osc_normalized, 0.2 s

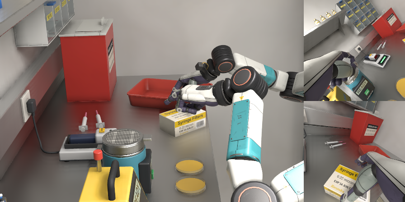R 487 -441 997, 34 21 -91, 61 -79 5, 93, tips 15 -10 122, 21 103 119, 4 105 123, -13 105 120, -28 101 99. L 487 -35 1115, 44 -18 -88, -79 38 -47, 0, tips 33 -78 94, 29 -110 116, 5 -29 74, -8 -26 68, -19 -28 64. Camera 497 1218 1655, 5 -93 -36, -100 -4 -4

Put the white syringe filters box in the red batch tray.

[-0.001, -0.002, -0.009, 0.006, 0.012, -0.001, -1.00, 0.000, 0.000, 0.000, 0.000, 0.000, 0.000, 0.000, 0.000, 0.000, 0.000, 0.000, 0.000, 0.000, 0.000, 0.000, 0.000, 0.000, 0.000, 0.000, 0.000, 0.000, 1.00, 0.000, 0.000, 0.000, 0.000, 0.000, 0.000, 0.000, 0.000, 0.000, 0.000, 0.000, 0.000, 0.000, 0.000, 0.000]
